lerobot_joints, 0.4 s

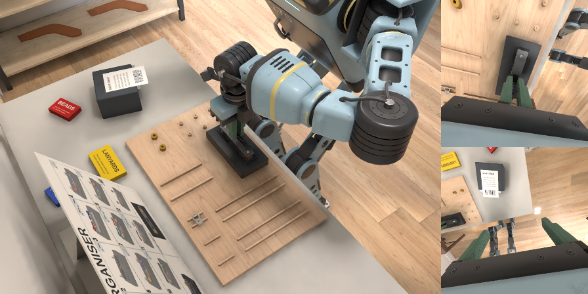R joints 161 49 -94 103 122 -108 59, 438 -249 339, 0 0 -100, 0 -100 0, 110. L joints 129 46 -97 125 93 -86 -10, 419 177 85, 0 0 -100, -100 -3 0, 10. Torso joints 335. Base. Camera 800 732 860, -33 -54 -78, -84 55 -3
{"right_j1.pos": 160.8, "right_j2.pos": 48.5, "right_j3.pos": -94.2, "right_j4.pos": 103.0, "right_j5.pos": 121.5, "right_j6.pos": -107.8, "right_j7.pos": 58.6, "right_grip.pos": 100, "left_j1.pos": 129.0, "left_j2.pos": 46.1, "left_j3.pos": -96.8, "left_j4.pos": 124.7, "left_j5.pos": 92.8, "left_j6.pos": -85.8, "left_j7.pos": -9.8, "left_grip.pos": 9, "t1.pos": 334.9, "forward.pos": 0.0, "left.pos": 0.0, "turn_left.pos": 0.0}

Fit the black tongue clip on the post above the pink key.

{"right_j1.pos": 161.2, "right_j2.pos": 48.4, "right_j3.pos": -94.1, "right_j4.pos": 102.6, "right_j5.pos": 121.8, "right_j6.pos": -108.2, "right_j7.pos": 58.6, "right_grip.pos": 100, "left_j1.pos": 128.0, "left_j2.pos": 46.1, "left_j3.pos": -97.3, "left_j4.pos": 125.0, "left_j5.pos": 91.4, "left_j6.pos": -85.2, "left_j7.pos": -9.5, "left_grip.pos": 0, "t1.pos": 331.9, "forward.pos": 0.0, "left.pos": 0.0, "turn_left.pos": 0.0}
